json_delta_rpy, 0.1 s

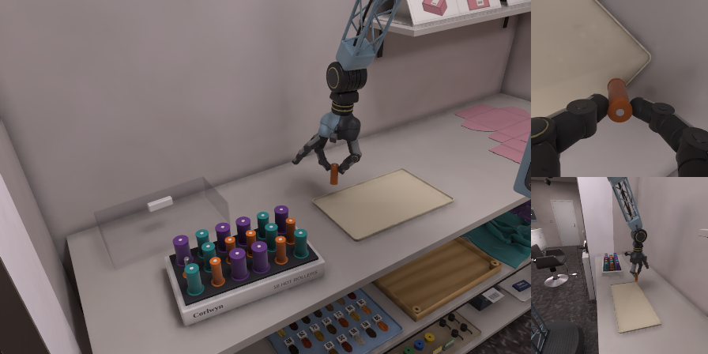R 799 -52 132, 6 4 -100, 82 57 8, 19, tips 0 -22 176, 30 114 165, 0 20 178, -30 115 165. Camera -17 663 750, 74 -43 -52, -53 -85 -5

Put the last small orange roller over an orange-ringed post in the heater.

{"arm": {"position": {"x": -3.8, "y": 22.0, "z": 9.2}, "grip": 0.03, "index": {"index_x": 0.0, "index_y": -2.4, "index_z": 1.3}, "ring": {"ring_x": 0.0, "ring_y": -2.6, "ring_z": 1.5}}}
